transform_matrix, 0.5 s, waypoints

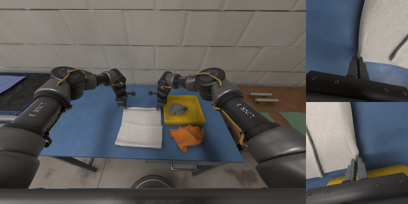R 626 -38 890, 1 17 -99, 100 -5 0, 6. L 638 219 890, 0 0 -100, -100 3 0, 4. Base. Head 0 48. Camera 132 0 1515, 67 0 -74, 0 -100 0
right matrix: 0.048 0.999 0.011 0.626 0.984 -0.049 0.172 -0.038 0.172 0.003 -0.985 0.890; gripper: 0.006
left matrix: -0.033 -0.999 -0.002 0.638 -0.999 0.033 0.002 0.219 -0.002 0.002 -1.000 0.890; gripper: 0.004
base: 0.000 0.000 0.000
head: -0.001 0.837

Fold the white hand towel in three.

right matrix: 0.036 0.996 0.087 0.546 0.985 -0.050 0.163 -0.036 0.166 0.080 -0.983 0.961
left matrix: -0.033 -0.996 0.079 0.562 -0.999 0.033 0.005 0.220 -0.007 -0.079 -0.997 0.962; gripper: 0.000
